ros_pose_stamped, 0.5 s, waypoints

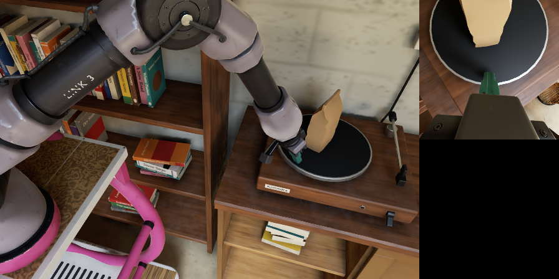R 758 364 15, 28 36 -89, 78 -62 0, 0. Camera 706 -306 708, -21 68 -70, 96 29 -1
pose: {position: {x: 0.7577, y: 0.3641, z: 0.0146}, orientation: {x: -0.876, y: -0.422, z: -0.211, w: 0.104}}
gripper: {position: 0.0000}

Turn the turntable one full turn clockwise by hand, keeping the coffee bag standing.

pose: {position: {x: 0.7109, y: 0.4279, z: 0.0113}, orientation: {x: -0.916, y: -0.324, z: -0.220, w: 0.080}}
gripper: {position: 0.0003}
